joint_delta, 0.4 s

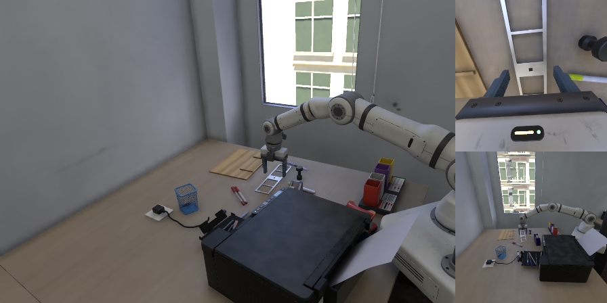R joints -24 70 49 0 61 71, 726 303 34, 0 0 -100, -73 -69 0, 82. Torso joints 485. Base. Camera -523 786 785, 88 -19 -43, -26 -96 -9

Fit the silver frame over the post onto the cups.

R499510494500495501500 B500500500
